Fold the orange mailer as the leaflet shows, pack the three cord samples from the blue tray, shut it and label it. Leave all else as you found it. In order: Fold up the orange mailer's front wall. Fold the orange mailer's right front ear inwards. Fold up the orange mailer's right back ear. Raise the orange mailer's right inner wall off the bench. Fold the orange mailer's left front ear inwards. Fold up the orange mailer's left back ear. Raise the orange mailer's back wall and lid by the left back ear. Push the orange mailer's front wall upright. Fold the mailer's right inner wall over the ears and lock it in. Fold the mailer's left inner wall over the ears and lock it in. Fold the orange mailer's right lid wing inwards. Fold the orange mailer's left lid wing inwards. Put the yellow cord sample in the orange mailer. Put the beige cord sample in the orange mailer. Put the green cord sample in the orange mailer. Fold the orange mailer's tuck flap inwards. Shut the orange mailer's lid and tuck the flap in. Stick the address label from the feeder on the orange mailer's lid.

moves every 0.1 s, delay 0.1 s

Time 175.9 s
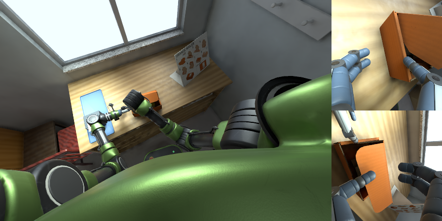C566 R447662341471565571483424563040t500471630i512528631m488528631e527651273 L420700340537569562588453499066t500542645i512459646m488460647e435654238

R499540501489500494500
R503544494487500494500
R503543493487500494500t500499500
R502534497490500495500
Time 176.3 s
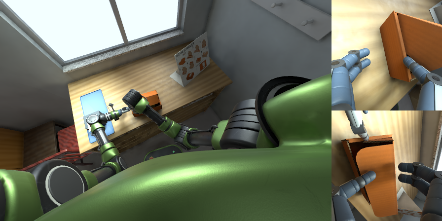C566 R447675341476575562477434571039t500472629i512528631m488528631e524650275 L420700340537569562588453499066t500542646i512459646m488460647e435654238

R500523502493500496500
R498515506495500497500
R497511509496500498500
R497509510496500498500
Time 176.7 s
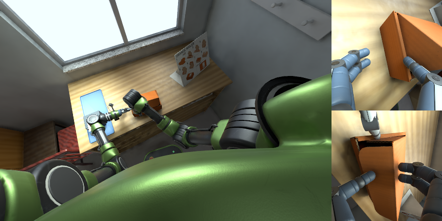C566 R447683342480581556474441577040t500471629i512528631m488528631e523649277 L420700340537569562588453499066t500542646i512459646m488460647e435654238

R497508510
R498505508498500499500
hold
hold
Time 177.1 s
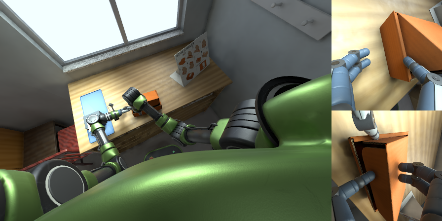C566 R446685344482583553473444579041t500470629i512528631m488528631e520648280 L420700340537569562588453499066t500542646i512459646m488460647e435654238

hold
R500506499500500500500
R500513498
R501519496499500499500
